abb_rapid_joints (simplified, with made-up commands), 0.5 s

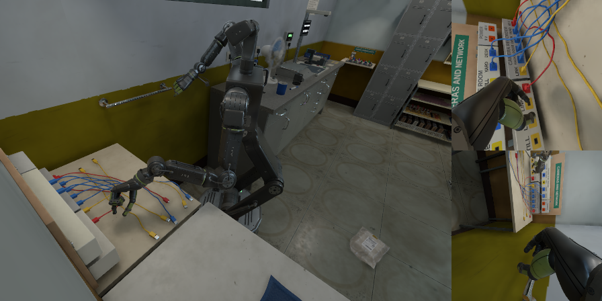R joints -25 134 3 131 -57 -9 109, 445 -218 248, 68 -7 -73, 9 100 -1, 13, tips 15 27 125, 15 67 125, 6 44 74, -10 40 66, -22 39 59. L joints -2 25 29 106 7 -62 -37, 413 577 82, 4 69 -72, -100 5 0, 12, tips 15 -28 124, 15 -67 126, 6 -43 73, -10 -40 65, -21 -39 60. Torso joints 426. Base. Camera 11 1014 763, 5 -80 -59, -99 -13 9
T_ROB_R: MoveAbsJ [-25.4,134.2,3.1,131.3,-56.6,-9.5,108.9], v10, fine, tool0;
T_ROB_R: g_MoveTo 13.2;
T_ROB_R: Set_thumb [15.4,27.1,124.8];
T_ROB_R: Set_index [15.3,66.9,125.4];
T_ROB_R: Set_middle [6.4,43.6,74.0];
T_ROB_R: Set_ring [-10.2,40.1,65.8];
T_ROB_R: Set_little [-21.6,39.4,59.4];
T_ROB_L: MoveAbsJ [-2.4,24.5,28.7,106.4,6.5,-62.5,-37.3], v10, fine, tool0;
T_ROB_L: g_MoveTo 12.3;
T_ROB_L: Set_thumb [14.8,-27.6,124.0];
T_ROB_L: Set_index [14.9,-66.8,125.6];
T_ROB_L: Set_middle [6.0,-43.0,73.4];
T_ROB_L: Set_ring [-9.7,-40.3,65.2];
T_ROB_L: Set_little [-21.4,-38.7,59.6];
Set_torso [426.4];
Set_base [0.0,0.0,0.0];

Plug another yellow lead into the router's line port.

T_ROB_R: g_MoveTo 12.8;
T_ROB_R: Set_thumb [15.4,27.5,124.3];
T_ROB_R: Set_index [15.1,66.6,125.1];
T_ROB_R: Set_middle [6.3,43.4,73.8];
T_ROB_R: Set_ring [-10.3,40.1,65.6];
T_ROB_R: Set_little [-21.4,39.4,59.5];
T_ROB_L: MoveAbsJ [1.8,16.5,30.3,108.5,-14.9,-71.1,-24.4], v100, fine, tool0;
T_ROB_L: Set_thumb [14.7,-27.7,124.0];
T_ROB_L: Set_index [14.7,-66.3,125.5];
T_ROB_L: Set_middle [5.8,-43.3,73.7];
T_ROB_L: Set_ring [-9.7,-40.3,65.9];
T_ROB_L: Set_little [-20.7,-38.8,59.1];
Set_base [0.1,0.1,0.0];
